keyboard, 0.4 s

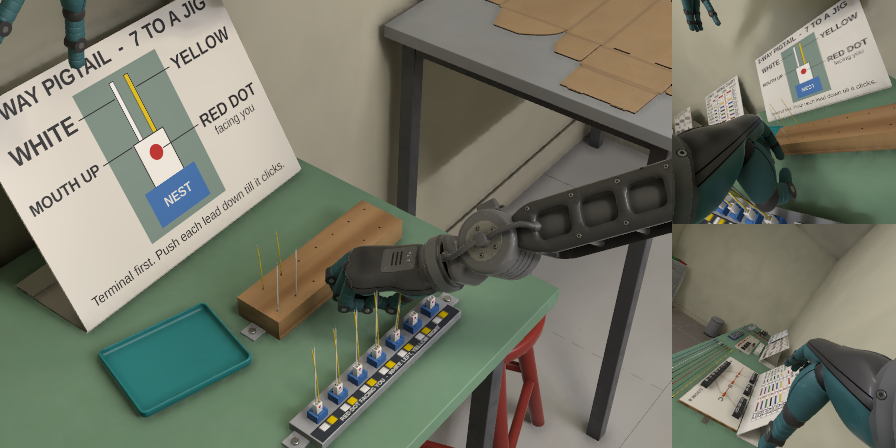R -309 537 897, -27 91 -31, -61 -41 -68, 96, tips 15 -12 123, 21 106 124, 4 106 125, -13 107 122. L 20 898 913, -28 94 19, 95 30 -11, 6, tips 18 -32 106, 18 -62 108, 7 -43 74, -10 -40 66. Base. Camera 941, -1 64 77, 100 1 0

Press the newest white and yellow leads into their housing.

L> a11 r17 w2 i1 j3
